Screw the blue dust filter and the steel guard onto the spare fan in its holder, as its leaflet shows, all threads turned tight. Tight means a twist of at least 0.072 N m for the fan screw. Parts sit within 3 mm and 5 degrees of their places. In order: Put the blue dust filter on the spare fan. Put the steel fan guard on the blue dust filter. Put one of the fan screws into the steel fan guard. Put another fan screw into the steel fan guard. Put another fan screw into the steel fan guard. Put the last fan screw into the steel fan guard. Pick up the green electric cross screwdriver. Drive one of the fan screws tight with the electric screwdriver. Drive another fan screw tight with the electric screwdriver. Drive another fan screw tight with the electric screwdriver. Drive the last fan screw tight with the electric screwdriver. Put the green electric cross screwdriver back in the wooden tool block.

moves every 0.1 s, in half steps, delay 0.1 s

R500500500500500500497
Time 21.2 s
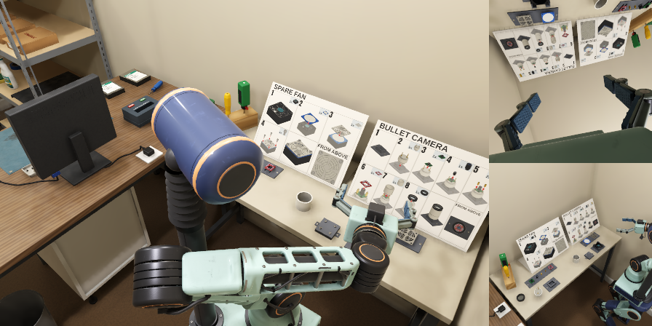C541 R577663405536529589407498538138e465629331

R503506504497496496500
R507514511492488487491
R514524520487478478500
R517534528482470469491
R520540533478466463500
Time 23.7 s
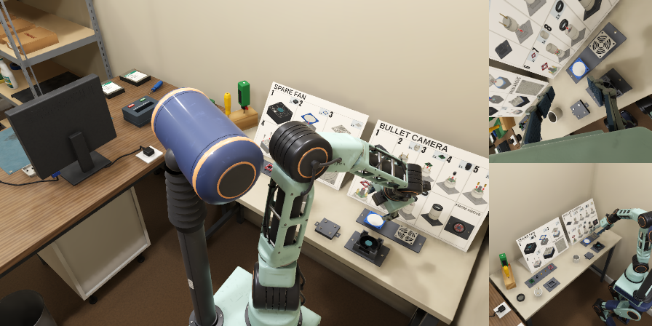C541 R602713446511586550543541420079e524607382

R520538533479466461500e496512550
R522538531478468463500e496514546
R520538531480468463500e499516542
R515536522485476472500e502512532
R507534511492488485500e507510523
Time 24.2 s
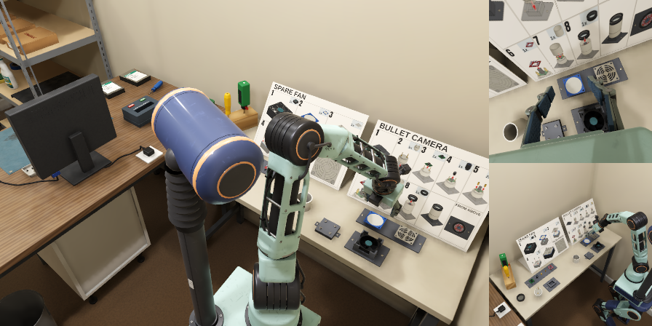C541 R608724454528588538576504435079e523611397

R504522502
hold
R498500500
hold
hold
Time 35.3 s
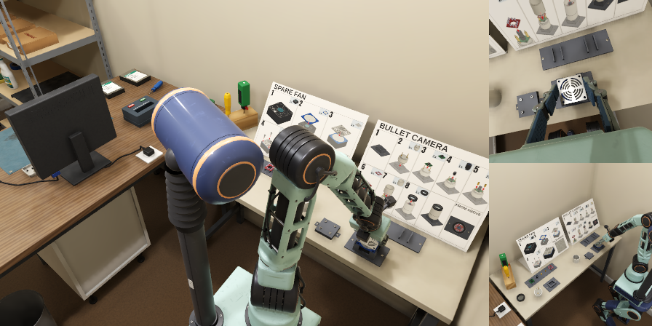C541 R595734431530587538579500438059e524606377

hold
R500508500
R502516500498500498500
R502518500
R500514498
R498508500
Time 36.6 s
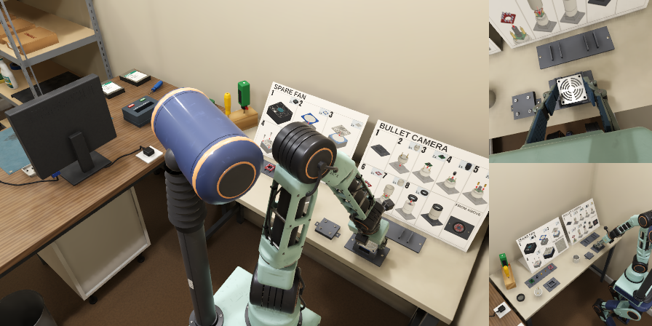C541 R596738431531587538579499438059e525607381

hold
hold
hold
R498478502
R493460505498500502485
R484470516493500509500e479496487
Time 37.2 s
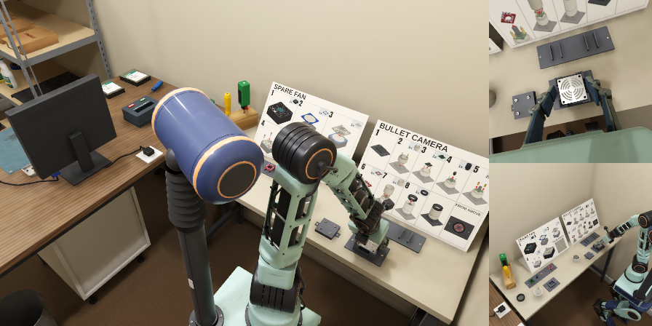C541 R595736431531587538579499438070e525607379

R474492531486500514500e480502528
R465502536480500514483e480506550
R459504539478502517500e473512571
R449506550473502523477
R444508557471500525500
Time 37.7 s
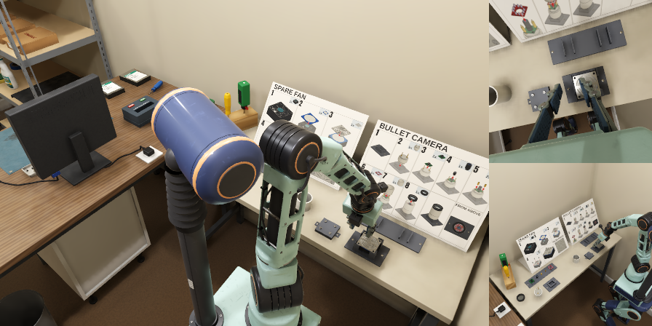C541 R588733438520595525579499438040e518607386

R445508554473500523484
R452516544477500519500
R463528534484500516500
R481530520491500511500
R493526507
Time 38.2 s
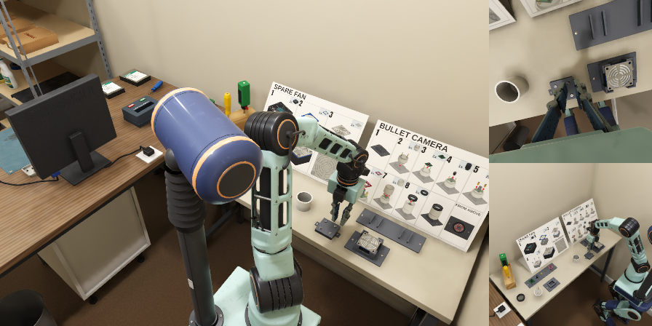C541 R574737451502600501578499438018e513617410

R498516500
hold
hold
hold
hold
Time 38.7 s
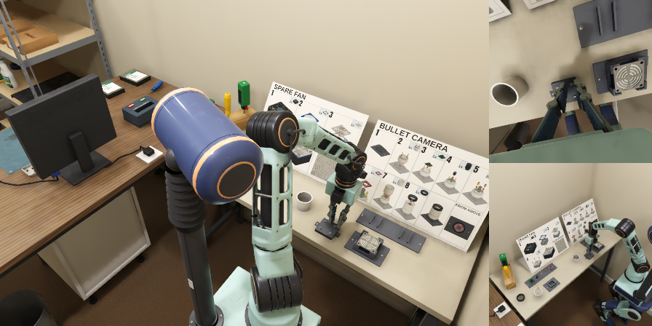C541 R573740452500600500578500438018e513619414

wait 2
R502508498
R502516496
R502518498
R500514500
hold
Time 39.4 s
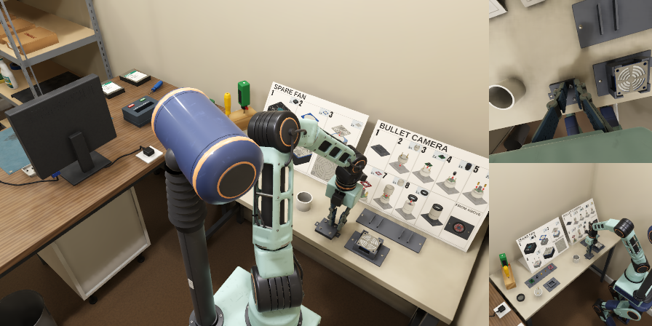C541 R574743452500600500579500438018e514620415

hold
R500502500500500500491
R500502500500500500491
R500502500500500500491
R498502500500500500494
hold
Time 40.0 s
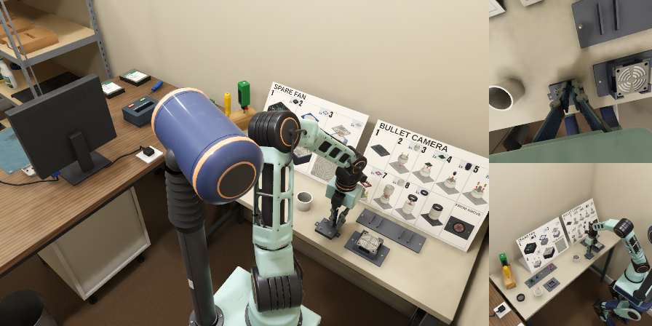C541 R574744452500600500579500438008e515620415

hold
R500500500500500500497
hold
hold
hold
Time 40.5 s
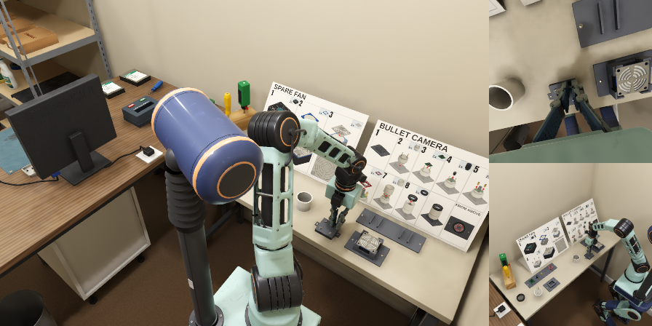C541 R574744452500600500579500438008e514620415

R500484500
R502466498
R511446493e493484475
R524438485e500484472
R550456468e518490482
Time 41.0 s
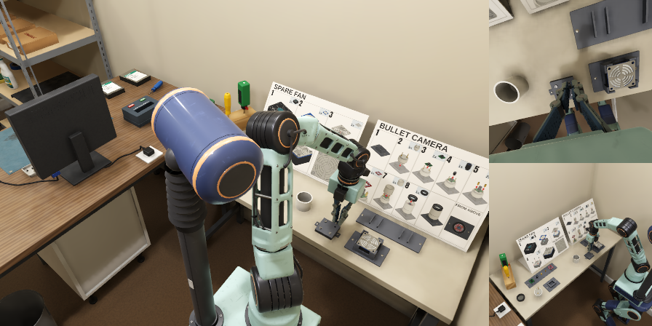C541 R575735451500600500579500438008e513618412

R574484453e538500501
R587498447e547508510
R588500445e549512512
R581500448e547512512
R570502454e545512512
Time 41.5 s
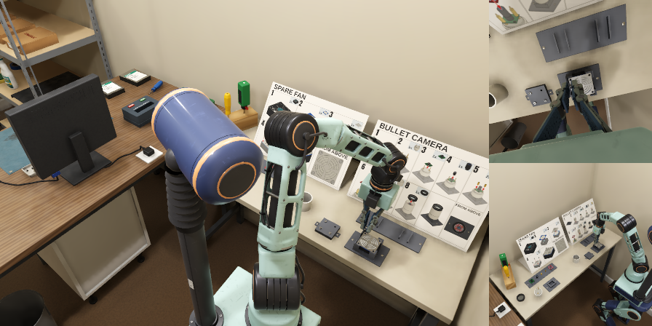C541 R596731437499600500579501438008e523618411

R546512470
R522520485
R506514497
hold
hold
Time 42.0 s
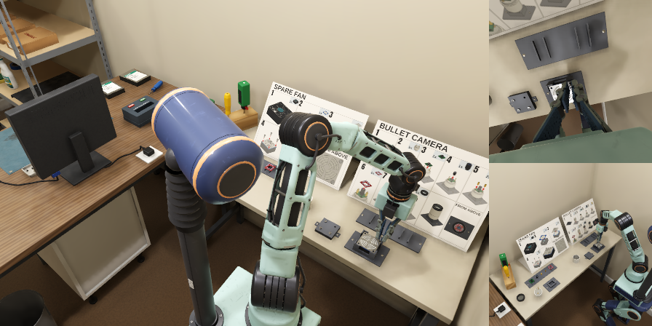C541 R605734432499600500579500438008e531621413

hold
hold
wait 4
R500504502
R501508504
R502510502
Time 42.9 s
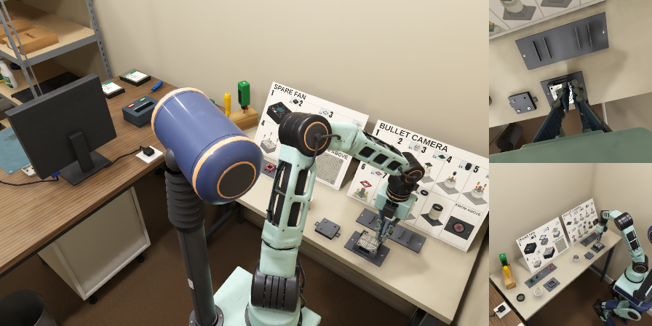C541 R605734432500600500579500438008e531621414

R500510500
R500512500
R500510500
R500506498
hold
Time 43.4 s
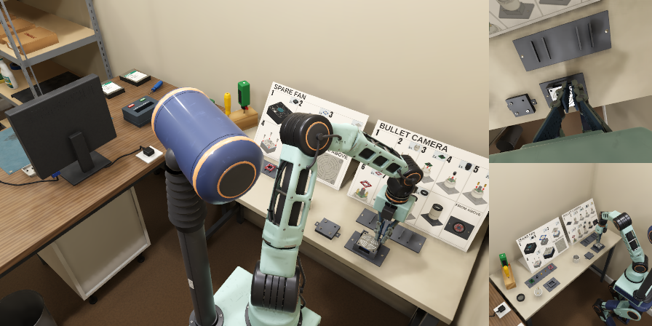C541 R605737433500600500579500438008e532622415

R500500500
hold
hold
R500500500500500500509
hold
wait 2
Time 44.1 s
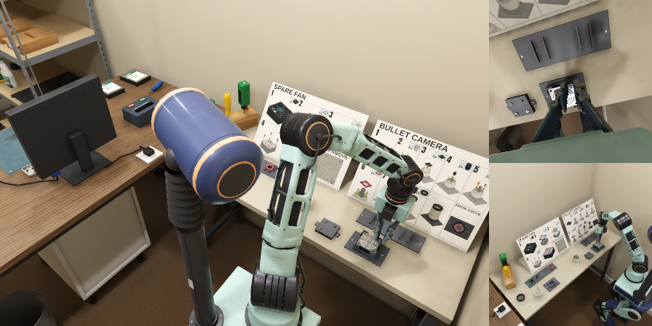C541 R605737432500600500579500438017e532622415

hold
hold
R496482501
R487468504
R456476515
R424494525
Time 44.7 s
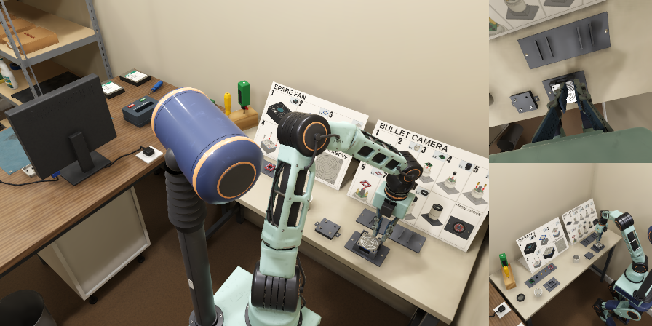C541 R603733433500600500578500438017e530620413

R411502531e442482479
R407504531e444484479
R405506532e451484476
R411508531e459486475
R428516525e470494486
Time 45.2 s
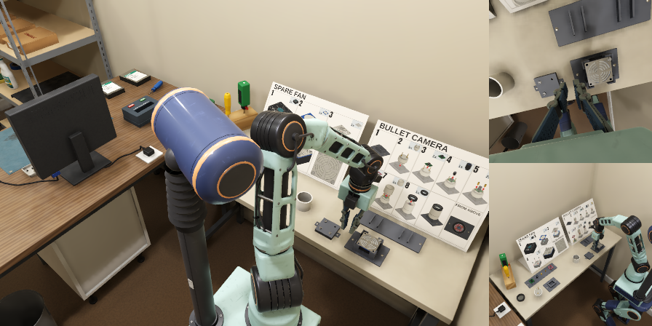C541 R578734441500600500579500438017e516615406

R447522518e480502499
R473526509
R488524502
R498514500
R500504500
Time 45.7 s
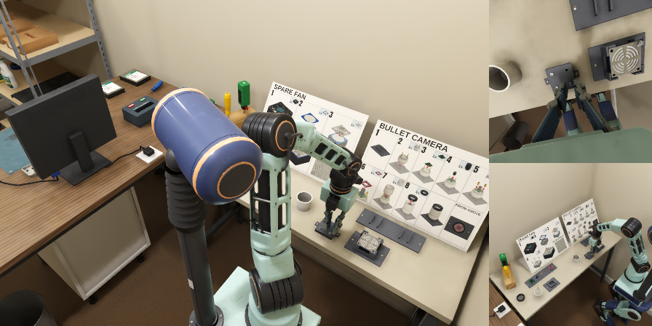C541 R568740445500600500579500438017e511615406

hold
hold
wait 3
R500510500
R500518502
R500520502
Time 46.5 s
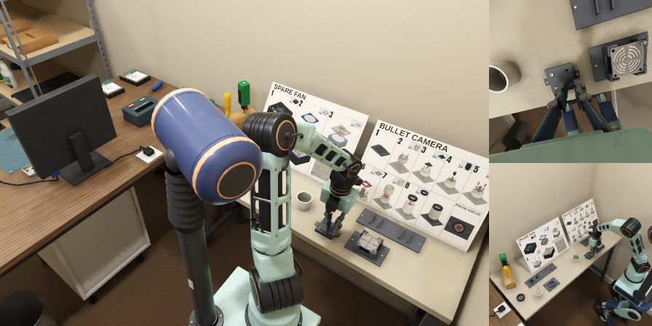C541 R568741444500600500579500438017e511615407

R500514500
R500508498
R500502500
hold
R500502500500500500492
R500502500500500500492
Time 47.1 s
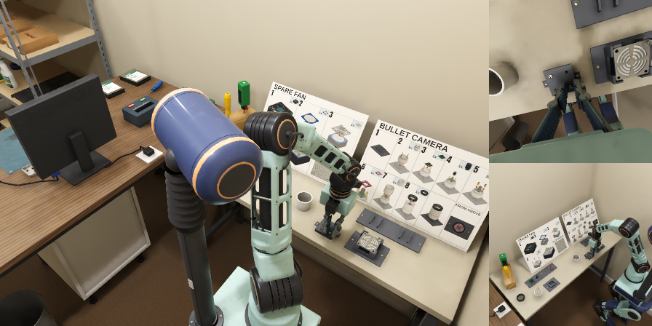C541 R568744445500600500579500438017e512616409

R500502500500500500492
R498502500500500500496
hold
hold
R498500500500500500497
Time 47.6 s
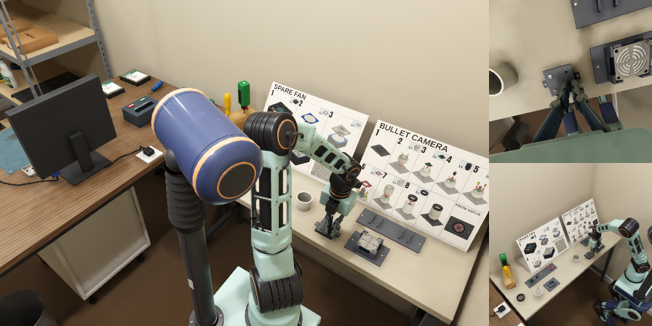C541 R568744445500600500579500438008e512616409

hold
hold
hold
R500484500
R502466500
R511446493
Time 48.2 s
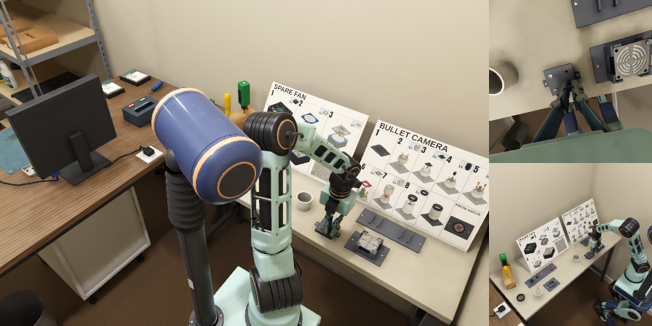C541 R568742445500600500579500438007e512616408

R522438483
R547456464e515488476
R569484446e526498499
R582498438e535504510
R580498438e539506513
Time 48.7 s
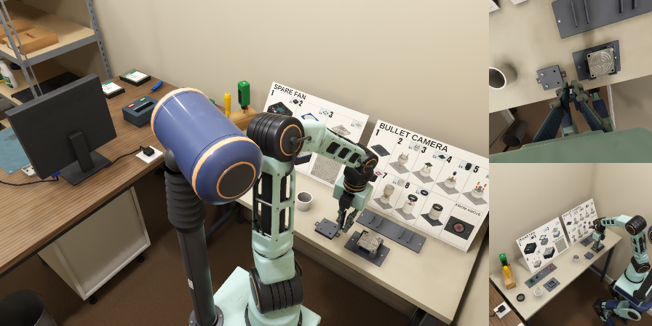C541 R576731439500600500579500438008e515612400

R576500441e538508515
R567504448
R544512467
R520518484
R507514495
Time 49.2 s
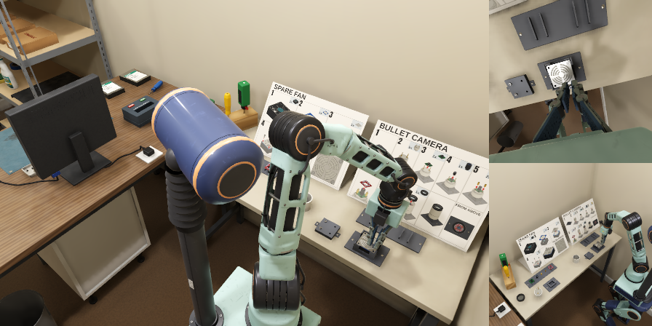C541 R596732423499600500579501438007e525614404

hold
hold
hold
hold
hold
hold
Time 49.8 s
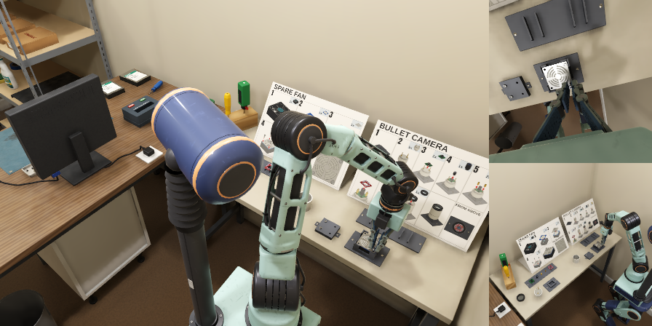C541 R597734422500600500579500438007e526615405

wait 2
R500506502
R502510502
R502512502
R500510500
R500510500
R500510500
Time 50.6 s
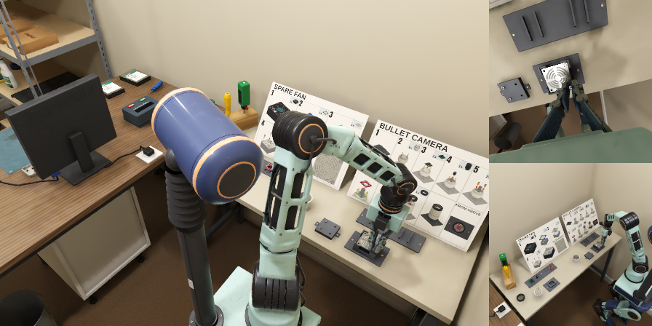C541 R597736423500600500579500438007e527616407

hold
hold
hold
R500500500500500500509
hold
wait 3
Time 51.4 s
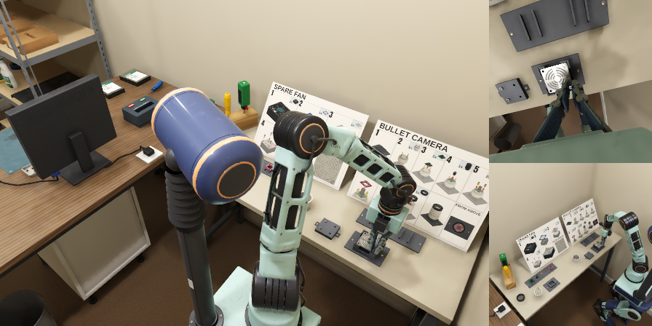C541 R597737423500600500579500438007e528616407

hold
hold
hold
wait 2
R498484502
R493470509
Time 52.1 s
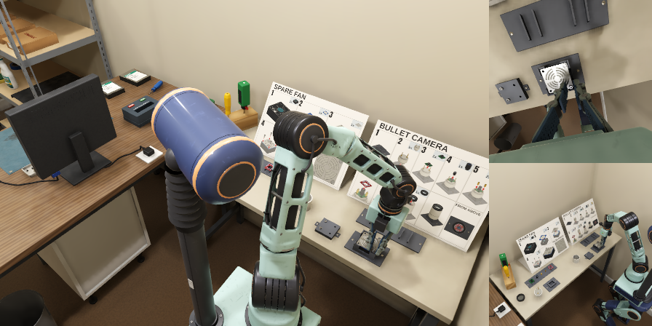C541 R597737423500600500579500438017e528616407

R472476531
R451492554
R441500567e461502509
R441504569
R439506569
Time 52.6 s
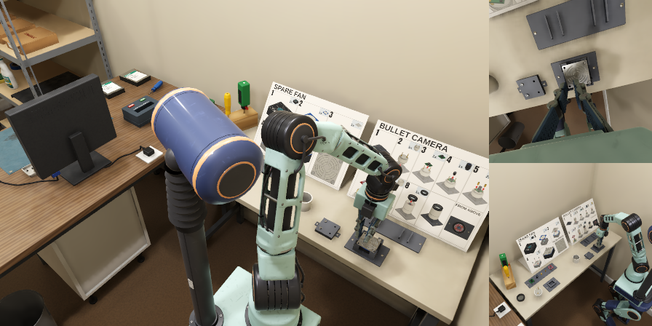C541 R588733433500600500579500438017e520614405

R439504569
R439504571
R441506569e469512520
R453514553e475514523
R467522536e485512522
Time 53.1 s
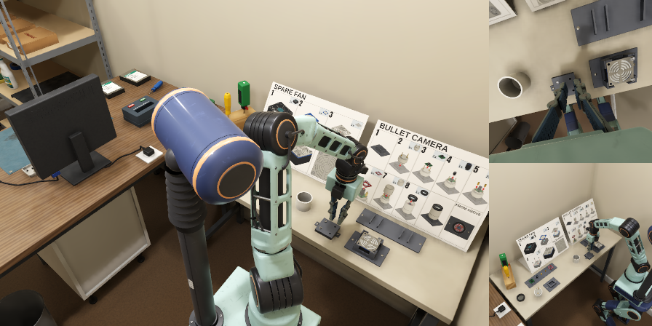C541 R573734451500600499579499438017e511617410

R484526518
R495524505
R500512500
R500502500
R500500500
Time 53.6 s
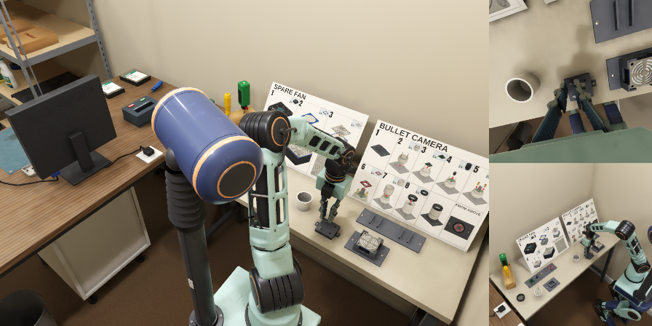C541 R567740457500600500578500438017e509619414

hold
hold
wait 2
R500510500
R500518500
R500518500
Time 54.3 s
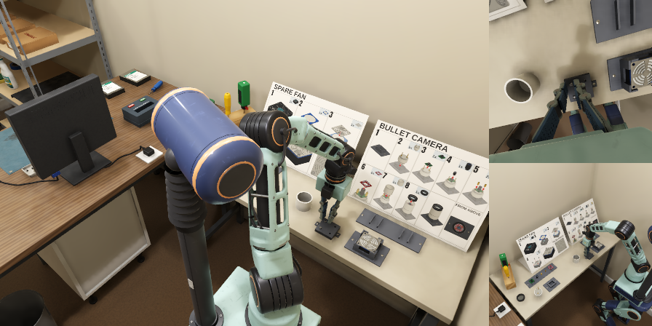C541 R567741457500600500579500438017e509620415

R500514500
R500508500
hold
R500502500500500500490
hold
hold
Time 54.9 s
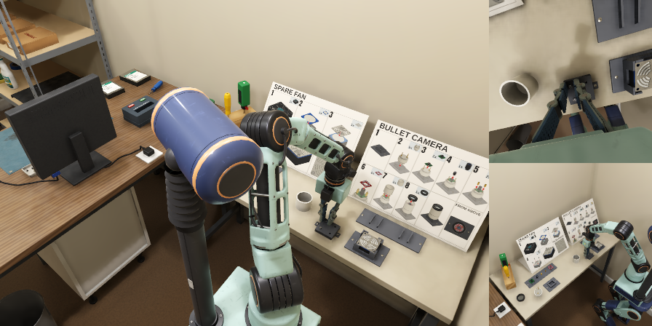C541 R567744457500600500578500438017e510621416

hold
hold
hold
R500500500500500500497
hold
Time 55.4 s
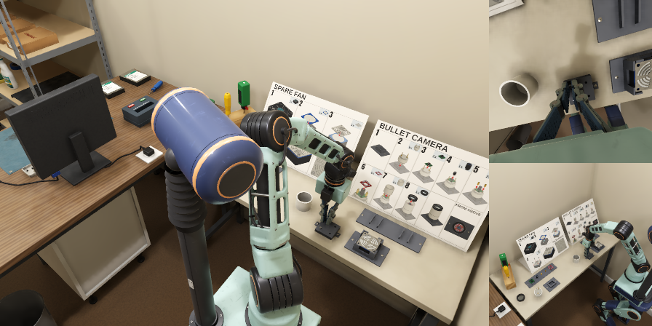C541 R567744457500600500578500438008e510621416

hold
hold
hold
R500486500
R502468498
R507448495
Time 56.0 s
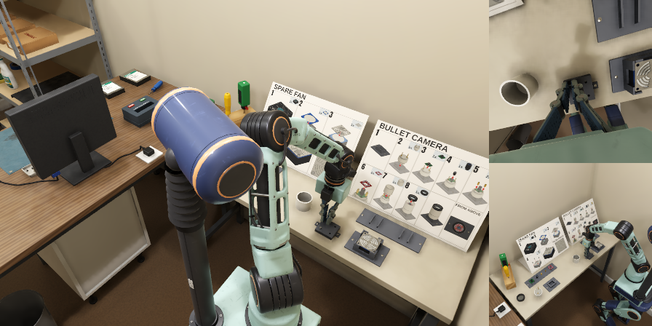C541 R567743457500600500578500438007e510620415

R517440490
R544456473e514490482
R570480458e529500498
R583494452e539504507
R583498450e543506511
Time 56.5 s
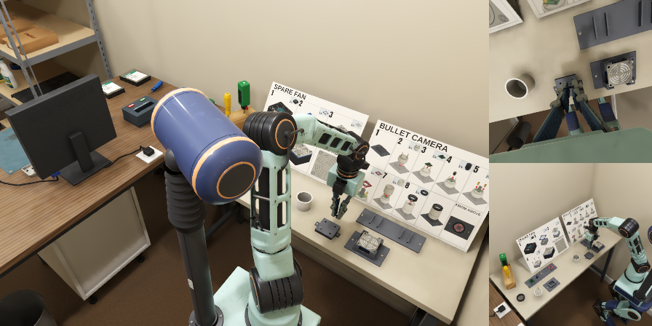C541 R576731452500600500579500438007e513617409

R577502451e541508513
R566506460
R541512475
R520518488
R506512497
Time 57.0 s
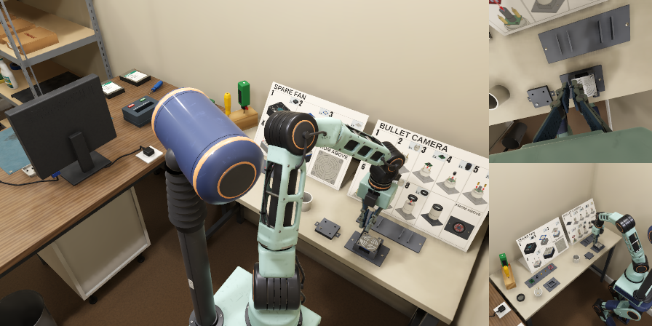C541 R594732440499600500578501438007e524619413

hold
hold
hold
hold
hold
hold
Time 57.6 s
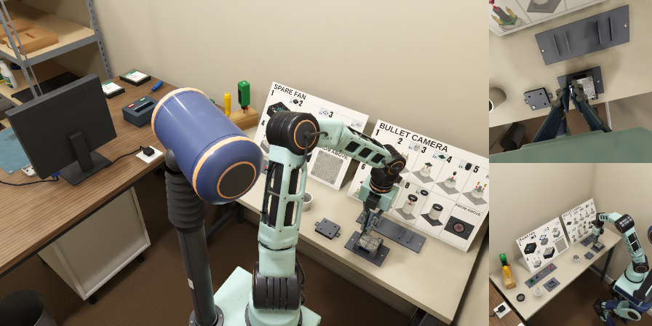C541 R595734440500600500578500438007e524619413

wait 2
R500506500
R500510500
R500512500
R500512500
R500510500
R500508500
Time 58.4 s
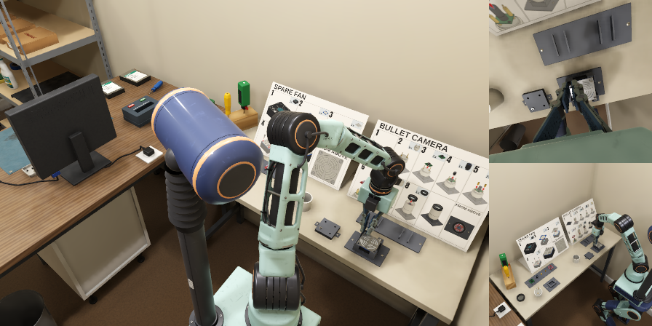C541 R595736440500600500578500438007e525620414

R500506500
R500502500
hold
hold
R500500500500500500509
hold
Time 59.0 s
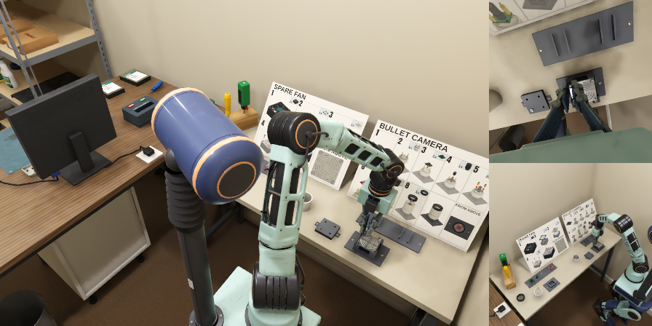C541 R595737440500600500578500438007e525620415

hold
hold
hold
hold
R496484501
R490472503
